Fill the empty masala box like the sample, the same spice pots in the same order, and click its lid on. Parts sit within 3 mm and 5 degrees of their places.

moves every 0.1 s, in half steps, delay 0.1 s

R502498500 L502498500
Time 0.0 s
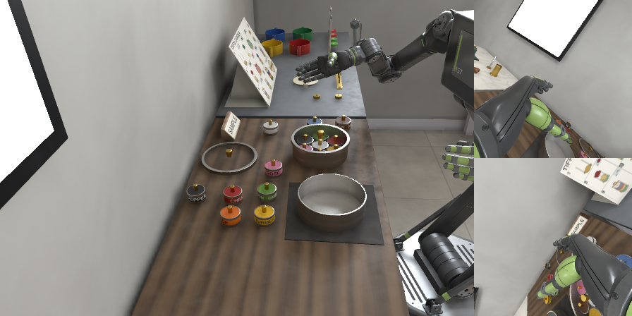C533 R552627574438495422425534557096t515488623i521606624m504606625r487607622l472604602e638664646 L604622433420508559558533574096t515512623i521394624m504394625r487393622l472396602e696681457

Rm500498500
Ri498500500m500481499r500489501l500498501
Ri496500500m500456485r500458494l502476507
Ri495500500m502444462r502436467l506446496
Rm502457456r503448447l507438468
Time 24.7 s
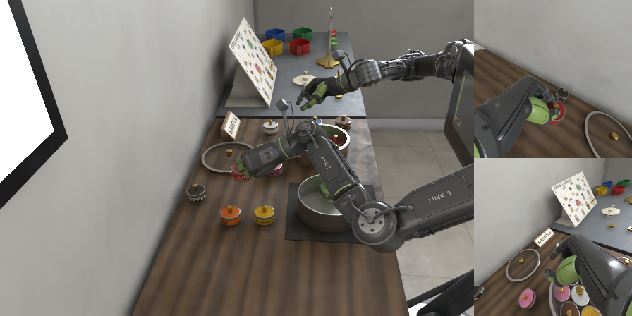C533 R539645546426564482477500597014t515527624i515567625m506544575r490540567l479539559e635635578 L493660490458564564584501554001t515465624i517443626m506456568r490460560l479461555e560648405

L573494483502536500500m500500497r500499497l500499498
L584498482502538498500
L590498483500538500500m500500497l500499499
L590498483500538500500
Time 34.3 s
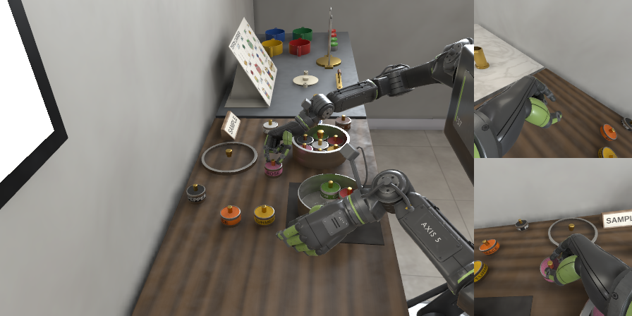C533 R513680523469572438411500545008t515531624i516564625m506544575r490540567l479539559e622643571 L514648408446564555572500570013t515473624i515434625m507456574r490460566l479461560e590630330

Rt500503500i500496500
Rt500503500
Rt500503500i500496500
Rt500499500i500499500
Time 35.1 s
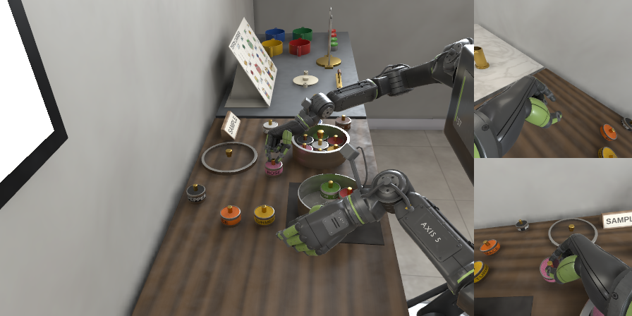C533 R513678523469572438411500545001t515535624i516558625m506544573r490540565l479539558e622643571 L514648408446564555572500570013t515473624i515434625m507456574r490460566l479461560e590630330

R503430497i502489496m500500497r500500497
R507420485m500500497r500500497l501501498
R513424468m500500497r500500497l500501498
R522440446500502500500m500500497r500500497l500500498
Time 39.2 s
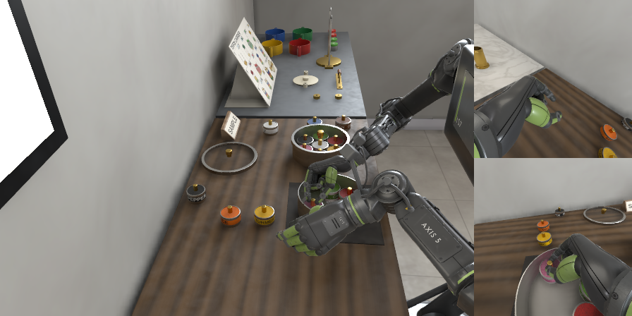C533 R537679469463572441413496549001t516535623i516558625m507545563r490543556l478542551e614664550 L514648407446564555572500570013t515473624i515434625m507456574r490460566l479461560e590630330

hold
Rt500506498i500494498
Rt499500500i500500501
Rt500498500i500502500
R502496502t500498500i500502500
R502486502
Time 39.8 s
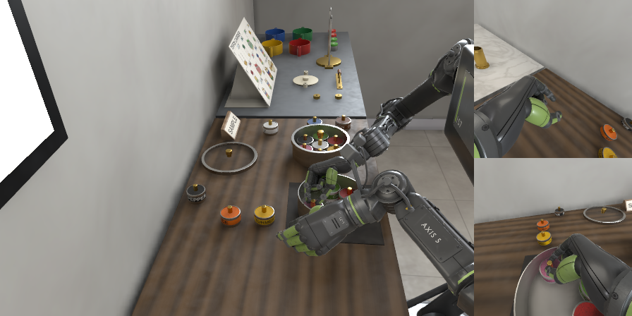C533 R537679469463572441413496549004t516533624i516560625m507545563r490543556l478542551e614664550 L514648407446564555572500570013t515473624i515434625m507456574r490460566l479461560e590630330

R500472502
R490454506
R477442511t500499500i500502500m500501503r500499504l500500502e462476506
R454456525500504498500t499498501m500500505l501498505e458472505
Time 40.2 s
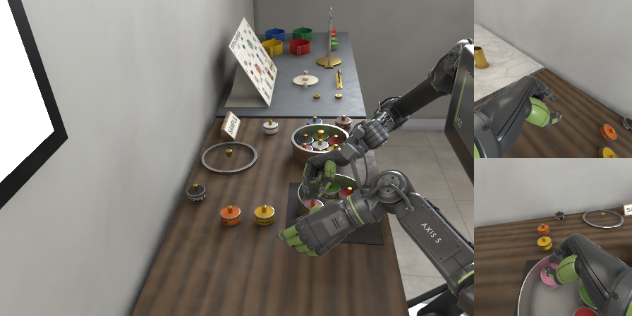C533 R535672470463572441413496549005t516533624i516560625m507545563r490543556l478542551e612663550 L514648407446564555572500570013t515473624i515434625m507456574r490460566l479461560e590630330

R430478538503510497500t499495501i499506500m500497506r500497504l501497505e461476502
R416490545503512497500t499495501m500498506r500499505l501498505e464478496
R414496547503512497500m500500504r500499505l500500503e464480494
R414498547503512497500t500498500m499501504r500500504l500500502e464480494
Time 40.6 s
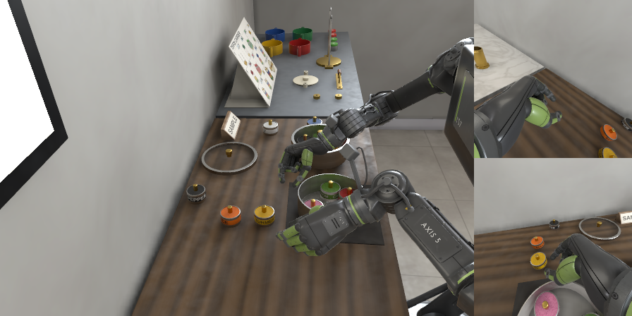C533 R519667478461574444417498555011t515528625i515566625m507543570r490540562l479539557e603657550 L514648407446564555572500570013t515473624i515434625m507456574r490460566l479461560e590630330

R414498547502510498500l500500502e463480490
R414496547502510498500r500500501e464480486
R416498547503512497500m500500502r500500501e461478481
R416498547503512497500e458476478
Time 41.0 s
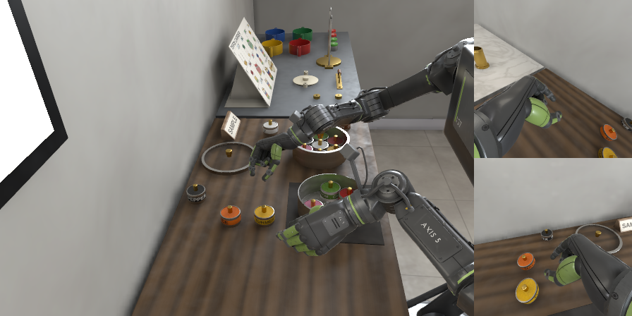C533 R499667488459576449421499561013t515527624i515567625m506544573r490540565l478539559e595653548 L514648407446564555572500570013t515473624i515434625m507456574r490460566l479461560e590630330

R414498547502512498500e456476476
R414498545502512498500e454474469
R416500545503514497500e453470463
R423508542503512497500
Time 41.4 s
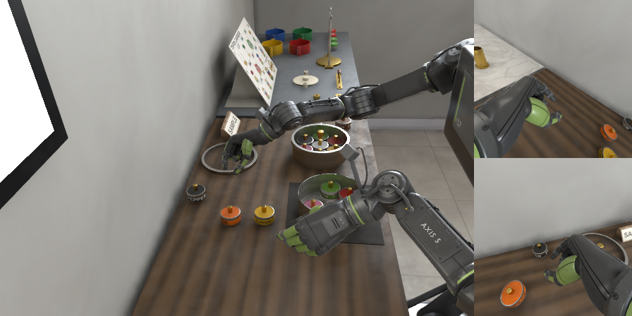C533 R479668498457577454427500568013t515527624i515567625m506544574r490540566l478540560e585647543 L514648407446564555572500570013t515473624i515434625m507456574r490460566l479461560e590630330

R435514537502508498500
R455514527
R476510517502504500500
R492504508
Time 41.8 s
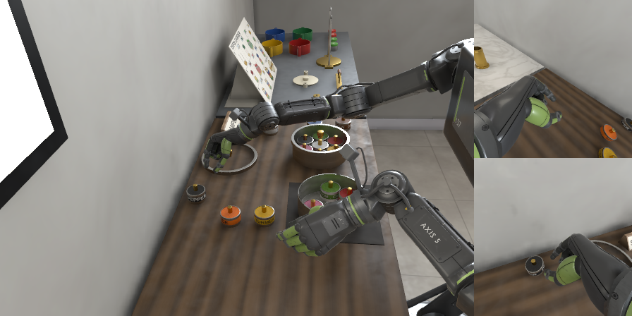C533 R466671505456579457430501572013t515527624i515567625m506544574r490540566l478540560e577642535 L514648407446564555572500570013t515473624i515434625m507456574r490460566l479461560e590630330

hold
R502498500
hold
R500500500
R495504495
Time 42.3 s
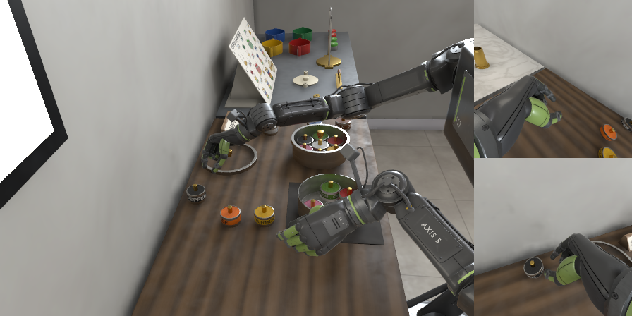C533 R465671505455579458431500572013t515527624i515567625m506544574r490540566l478540560e576641534 L514648407446564555572500570013t515473624i515434625m507456574r490460566l479461560e590630330

R487508487
R475516476
R466522468
R469522473
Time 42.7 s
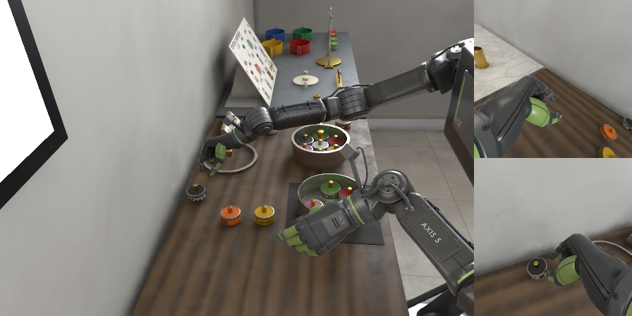C533 R461674502455579457431500572013t515527624i515567625m506544574r490540566l478540560e574640528 L514648407446564555572500570013t515473624i515434625m507456574r490460566l479461560e590630330

R478516481
R487514487
R492510490
R497506495
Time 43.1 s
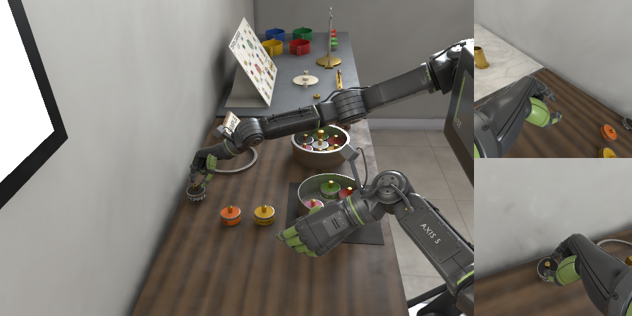C533 R455678497456579457431500572013t515527624i515567625m506544574r490540566l478540560e569637518 L514648407446564555572500570013t515473624i515434625m507456574r490460566l479461560e590630330

hold
R504496501
hold
Rt500505500i500495500
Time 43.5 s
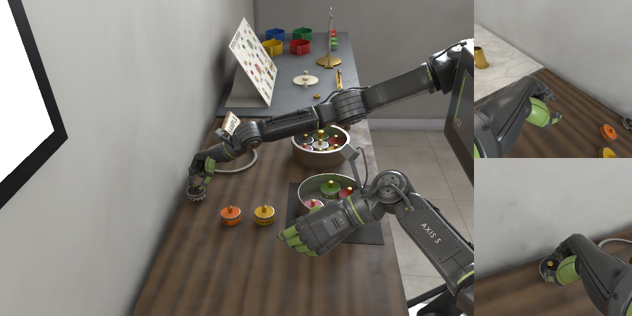C533 R454679496455579458431500572013t515527624i515567625m506544574r490540566l478540560e568636515 L514648407446564555572500570013t515473624i515434625m507456574r490460566l479461560e590630330

R503500503
R504502501t500505500i500495500
Rt500505500i501495500
Rt500504500i501495500
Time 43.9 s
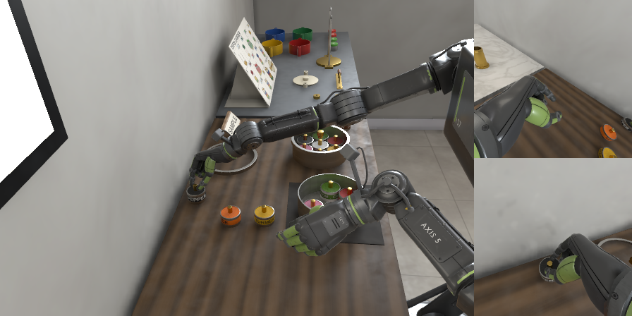C533 R454680496455579458431500573007t515532624i515563625m506544574r490540566l478540560e568636515 L514648407446564555572500570013t515473624i515434625m507456574r490460566l479461560e590630330

Rt500504500i501495500
Rt500501500i500499500
Rt500505498i500495498m500500499r500500499
R503494503t500510496i501490496m500500497r500500497l500500498
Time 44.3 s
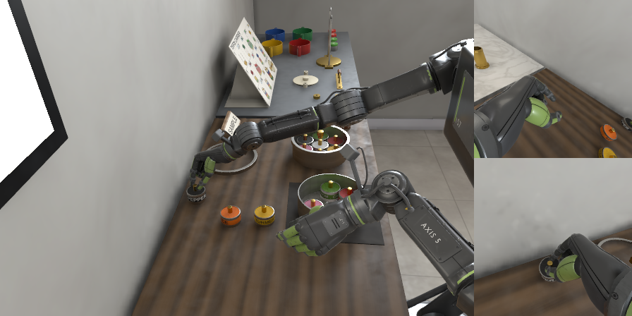C533 R454680496455579458431500573003t515534625i516559626m506544574r490540566l478540560e568636515 L514648407446564555572500570013t515473624i515434625m507456574r490460566l479461560e590630330

R503484503t501513495i502487495l501500497
R504468501m500500497r500500497
R506442501m500500497r500500497l501501498
R512422501m500500497l501500498
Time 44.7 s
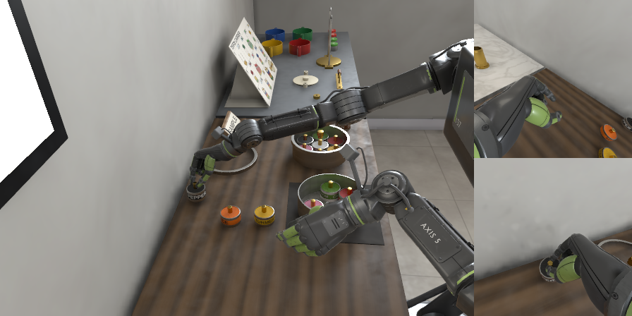C533 R454677496455579458431500573001t515535624i516558625m506544572r490540563l479540557e568636516 L514648407446564555572500570013t515473624i515434625m507456574r490460566l479461560e590630330

R529422498m500500497r500500497l500500498e507492544
R544434495500496500500
R544458495500482500500m500500497r500501497l500500498
R537480498498468500500
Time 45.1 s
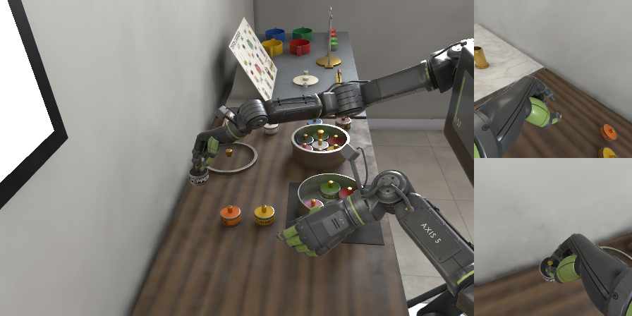C533 R460661495455579458430499572001t515535624i516558625m506544568r490540560l479540555e570635526 L514648407446564555572500570013t515473624i515434625m507456574r490460566l479461560e590630330

R539490498498462500500m500500497r500501498l500501498
R548492496498462500500
R557496492500462500500m500500497r500501498l500501498
R565496492500462500500
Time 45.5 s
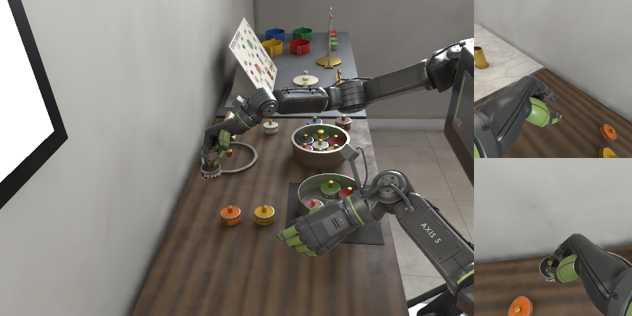C533 R469658494468579447414500552001t515535624i516558625m506544565r490541558l478541553e576637537 L514648407446564555572500570013t515473624i515434625m507456574r490460566l479461560e590630330

R567498492498464498500
R567498492498464498500m500501499r499501499l500501499
R565498492498462500500
R565498492498462500500
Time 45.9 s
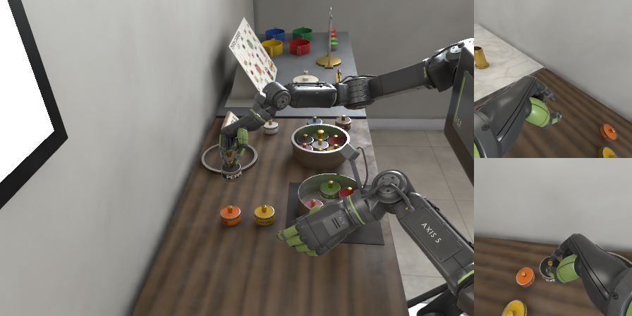C533 R484658491484579441403500526001t515535624i516558625m506545563r490542556l478541551e583640546 L514648407446564555572500570013t515473624i515434625m507456574r490460566l479461560e590630330

R565498492500462500500e524496532
R566498490500462500500
R566498490498464498500
R566498490498464498500
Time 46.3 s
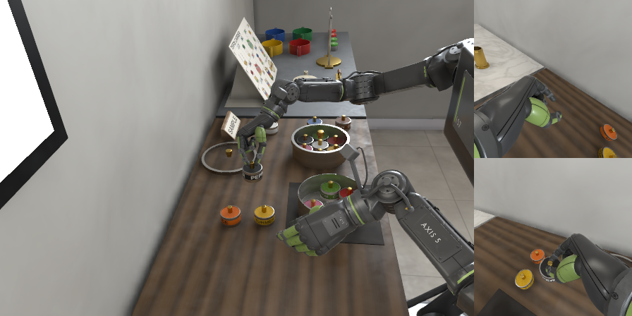C533 R499658489501579439400499497001t515535624i516558625m506545563r490542556l478542551e589640554 L514648407446564555572500570013t515473624i515434625m507456574r490460566l479461560e590630330

R566496490500462500500
R566498488500462500500
R564498489500464498500
R562498489498464498500
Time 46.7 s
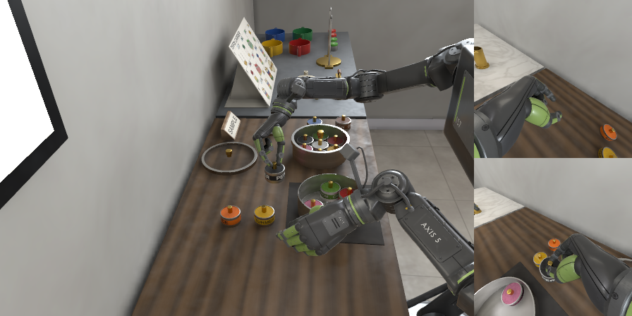C533 R514658487518579442405500470001t515535624i516558625m506545563r490542556l478542551e593641557 L514648407446564555572500570013t515473624i515434625m507456574r490460566l479461560e590630330

R553498491498464500500
R547502492500464500500
R556506490500468500500t503512497r500501500
R564510488500472498500
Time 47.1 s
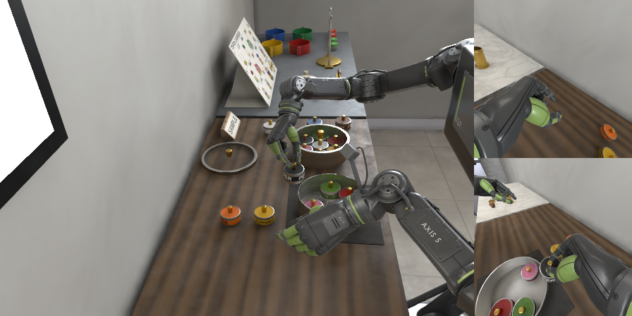C533 R526659485534579449417500445001t515535624i516558625m506545563r490542556l478542551e594641558 L514648407446564555572500570013t515473624i515434625m507456574r490460566l479461560e590630330

R551510491500478498500
R530506494500486500500
R513502499
R504500501498498500500
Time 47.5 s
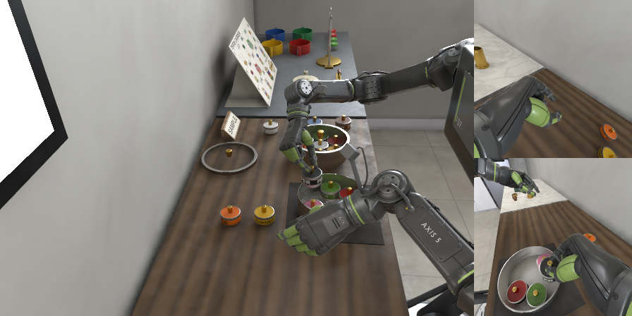C533 R537661483542579455427500432001t516535624i516558625m506545563r490543556l478542551e597643559 L514648407446564555572500570013t515473624i515434625m507456574r490460566l479461560e590630330

hold
R502496500500500500500
hold
R504498501
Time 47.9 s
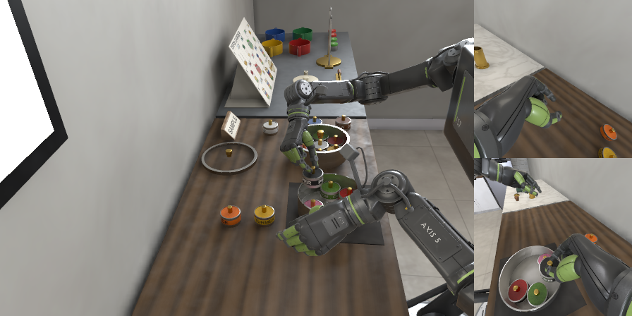C533 R537661483543579455428500431001t516535624i516558625m506545563r490543556l478542551e597643558 L514648407446564555572500570013t515473624i515434625m507456574r490460566l479461560e590630330

R504506499500500502500t500512496i502489496
R505514497499500504500
R505528497499500504500
R502538500
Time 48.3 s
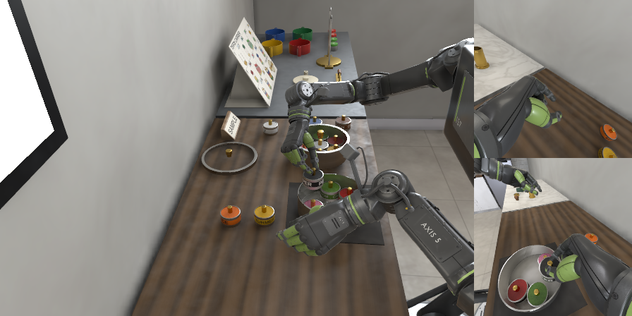C533 R538663482542579455428499431001t516535624i516558625m506545563r490543556l478542551e598644559 L514648407446564555572500570013t515473624i515434625m507456574r490460566l479461560e590630330

R502538502
R502534500
R504532501
R502530500
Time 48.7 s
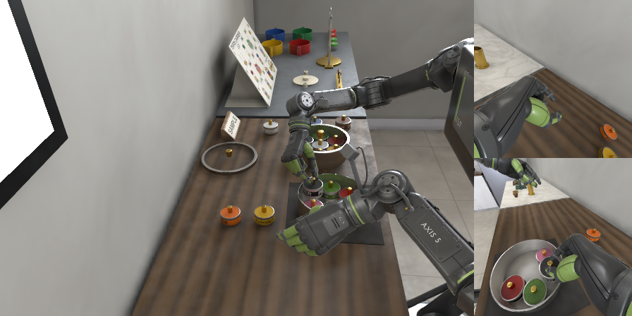C533 R537672482541579455428498431001t516535624i516558625m506545563r490543556l478542551e600648557 L514648407446564555572500570013t515473624i515434625m507456574r490460566l479461560e590630330

R502526500
R504522501
R502512500
R502502500
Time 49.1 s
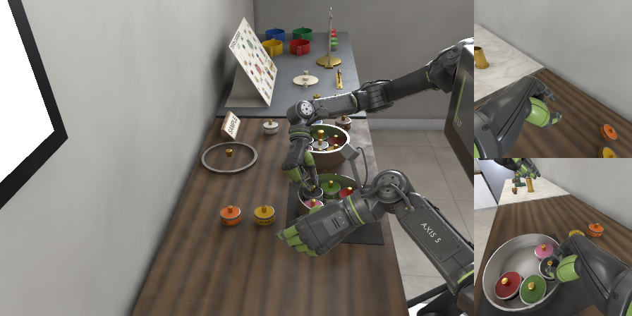C533 R538678482541579455427498431001t516535624i516558625m506545563r490543556l478542551e601650556 L514648407446564555572500570013t515473624i515434625m507456574r490460566l479461560e590630330

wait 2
Rt500506498i501494498
R502496500t500499500i500499500
Rt500498500i500502500
R502496500t500497500i499504500
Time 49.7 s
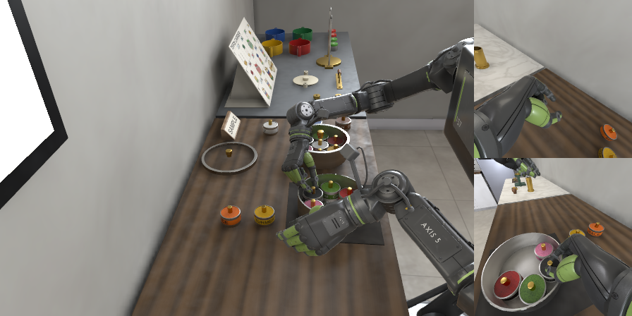C533 R537678482541579455427498431002t516535624i516559625m506545563r490543556l478542551e601650556 L514648407446564555572500570013t515473624i515434625m507456574r490460566l479461560e590630330

R502486500i500503500e495488505
R503470503t500498500
R506448511t500498500m500498503r500498504l500499503
R510436519500502500500m500499503r500499504
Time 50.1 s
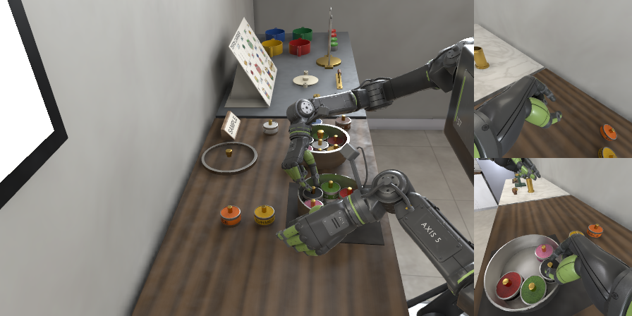C533 R538675482541579455427498431007t516532624i516562625m506545563r490543556l478542551e600648557 L514648407446564555572500570013t515473624i515434625m507456574r490460566l479461560e590630330

R515446532500508500500i499501500m500499507r500498507l501498506
R524468548498518500500t500496500i499504500l501499503
R534486571496526499500i499504500r500500504
R542494587496530499500m500500502r500500502l500500502
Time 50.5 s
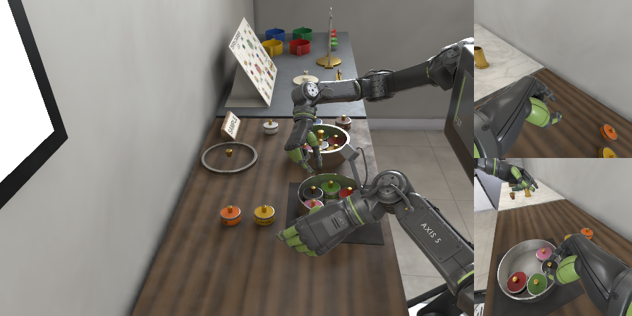C533 R541665489537579452423498437009t515530624i515564625m507544569r490541562l478540556e606643564 L514648407446564555572500570013t515473624i515434625m507456574r490460566l479461560e590630330

R547498594496532499500m500500502r500500502
R548498597498532500500m500500502
R546498596498532500500m500500502r500500502l500500501
R545498592496532499500m500500502
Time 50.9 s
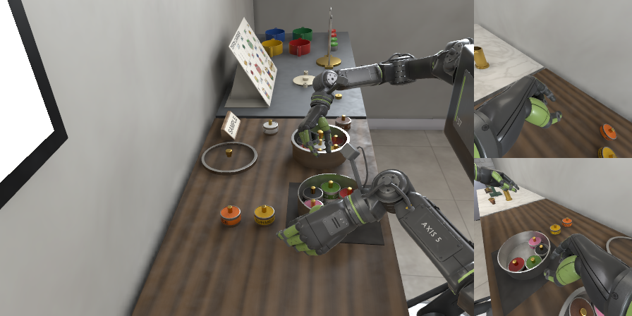C533 R550664509525578442410497457013t515527624i515566625m507544572r490541565l478540558e629634577 L514648408446564555572500570013t515473624i515434625m507456574r490460566l479461560e590630330

R543498583496528499500m500500502l501500501
R541498575498524500500
R539500572498524500500r500499500e527358506
R539500576498526498500l500499501e522376495
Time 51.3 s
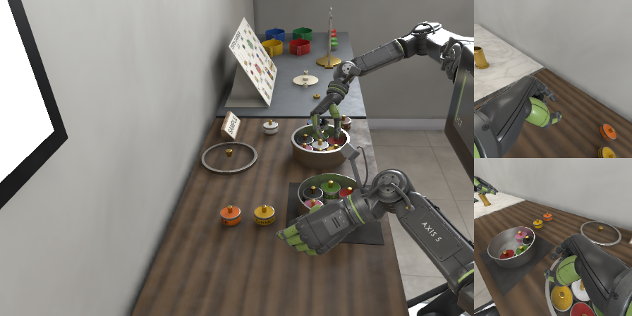C533 R558664528511576436402496478013t515527624i515567625m507543574r490541566l479540559e646609584 L514648408446564555572500570013t515473624i515434625m507456574r490460566l479461560e590630330

R537496582498528500500e538418488
R536498569498524500500e543470489
R531496556498520500500e551496491
R529498547498516500500e545504491
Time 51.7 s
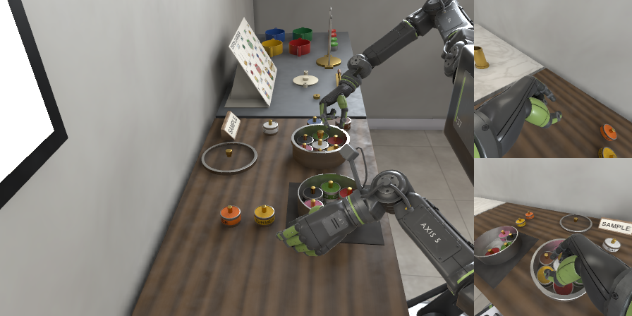C533 R565664545499575434400497498013t515527624i515567625m507544574r490540566l478539560e653591582 L514648408446564555572500570013t515473624i515434625m507456574r490460566l479461560e590630330

R533502556498518500500e545506490
R539500574498526498500e559506484
R546498588498532498500e564510479
R548498590496532499500e560512478
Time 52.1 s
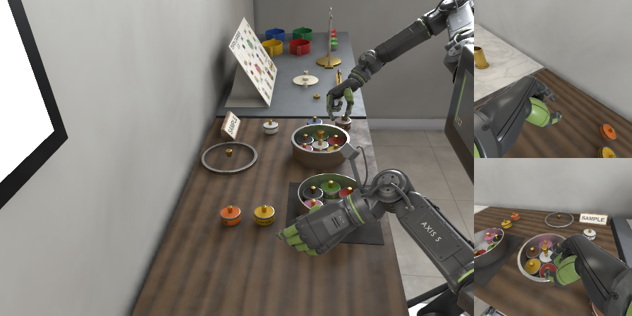C533 R571664559488575434401497515013t515527624i515567625m507544574r490540566l478539560e665592580 L514648408446564555572500570013t515473624i515434625m507456574r490460566l479461560e590630330

R548498590498532500500e556518478
R548498590498532500500e550522478
R543502583498532500500e541526480
R536504567498530500500e537526481
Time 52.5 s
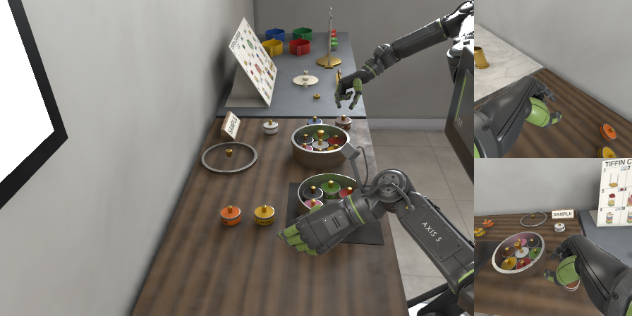C533 R581664580472573438408498539013t515527624i515567625m507544574r490540566l478539560e678596575 L514648408446564555572500570013t515473624i515434625m507456574r490460566l479461560e590630330

R530510558498528498500e530530484
R529522562498524498500e523542489
R529528555498518500500e514550491 Le500504500
R520522537500512500500e510540492
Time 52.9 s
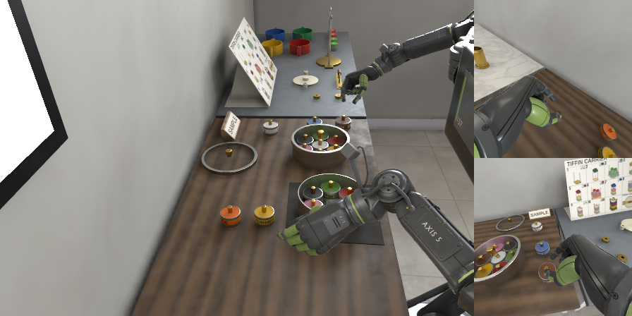C533 R588667595460572443418500558013t515527624i515567625m507544574r490540566l478539560e684603571 L514648408446564555572500570013t515473624i515434625m507456574r490460566l479461560e590630330

R510514519500508500500e505524495
R503504507e503510497
hold
hold
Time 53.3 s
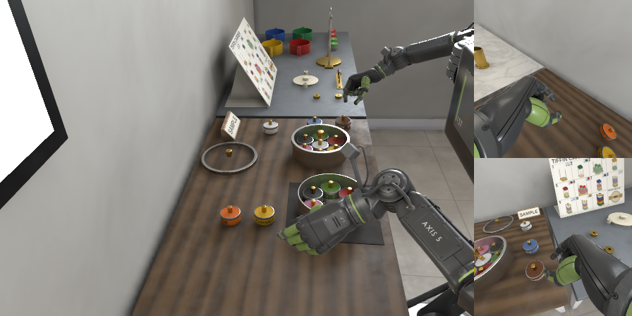C533 R591671601456571445422500563013t515527624i515567625m507544574r490540566l478539560e686610570 L514648408446564555572500570013t515473624i515434625m507456574r490460566l479461560e590630330

hold
hold
hold
R499498496
hold
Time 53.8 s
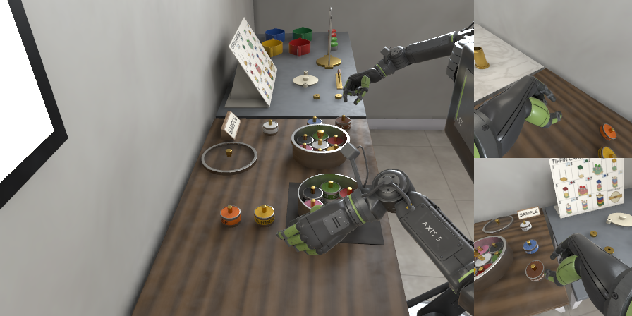C533 R591671601456571446422500563013t515527624i515567625m507544574r490540566l478539560e686610570 L514648408446564555572500570013t515473624i515434625m507456574r490460566l479461560e590630330

R499498496
hold
hold
R494502490
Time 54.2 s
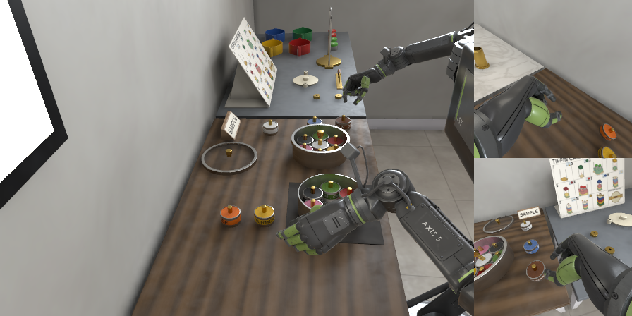C533 R590671600456572446422500563013t515527624i515567625m507544574r490540566l478539560e686609570 L514648408446564555572500570013t515473624i515434625m507456574r490460566l479461560e590630330

R488510479e500506500
R479520467e500518498
R474526459
R475522464
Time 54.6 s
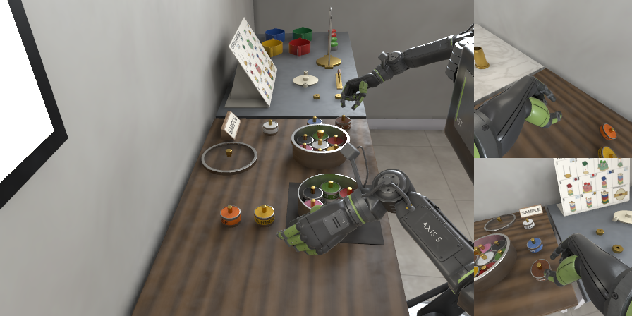C533 R587675595456571445422500563013t515527624i515567625m507544574r490540566l478539560e686611570 L514648408446564555572500570013t515473624i515434625m507456574r490460566l479461560e590630330

R481518473
R486514481
R489512485
R494506490
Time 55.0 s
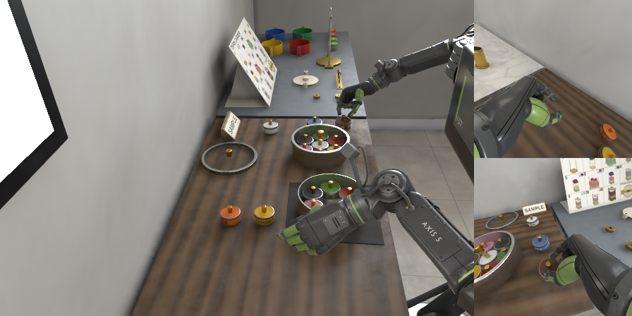C533 R583679590456571445422500563013t515527624i515567625m507544574r490540566l478539560e684613571 L514648408446564555572500570013t515473624i515434625m507456574r490460566l479461560e590630330

hold
hold
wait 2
Re505510495
Re508520492
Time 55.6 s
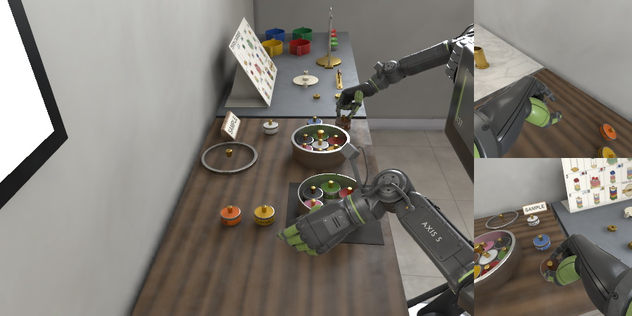C533 R582680589456572445422500563013t515527624i515567625m507544574r490540566l478539560e684613571 L514648408446564555572500570013t515473624i515434625m507456574r490460566l479461560e590630330

R500500498t499505500i500495500
R500502498
R500502498t500505500i501495500
Rt501504500i501494500
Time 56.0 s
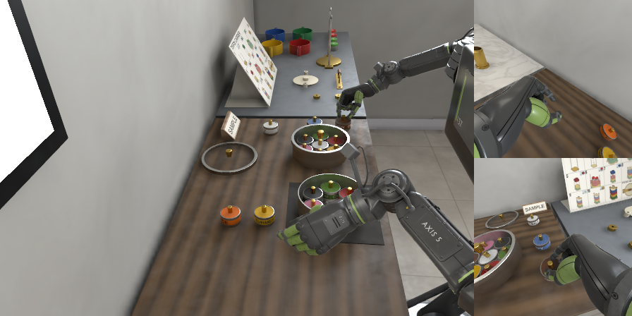C533 R583680589456572445422500563008t515530624i515563626m507544574r490540566l478539560e684616570 L514648408446564555572500570013t515473624i515434625m507456574r490460566l479461560e590630330

Rt500504500
Rt500504500i500495500
Rt500502500i500499500
Rt501504498i501494498l501500499
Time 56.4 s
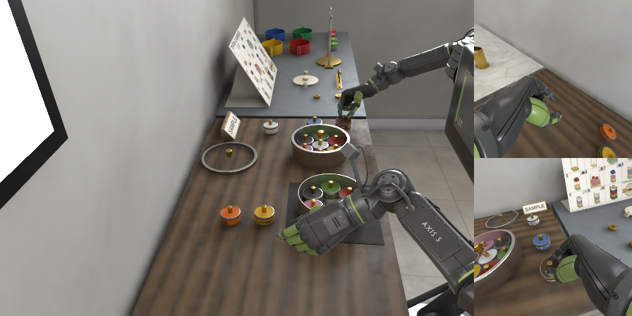C533 R582680589456571445422500563002t515534625i516559626m507544574r490540566l478539560e684616570 L514648408446564555572500570013t515473624i515434625m507456574r490460566l479461560e590630330

R500494498t501509497i502489496m500500497r500500497l501500498
R500482498t501512496i502486495l501500497
R498462498t501513496m500500497r500500497
R498438498m500500497r500500497l501500497
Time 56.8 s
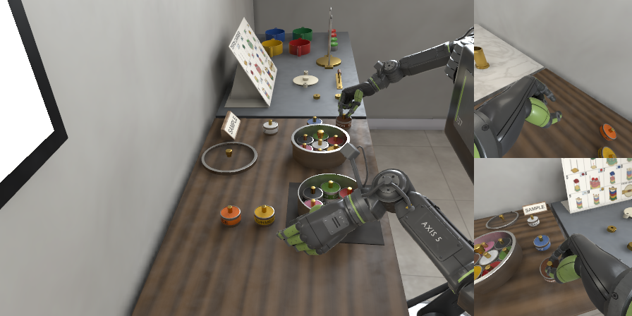C533 R583678589456572446422500563001t515534624i516557625m507544571r490540564l479539557e685615570 L514648408446564555572500570013t515473624i515434625m507456574r490460566l479461560e590630330

R497422493m500500497r500500497
R493418484m500500497r500500497l501501498
R486426470500498500500m500500497r500500497l500500498
R474440449500494500500
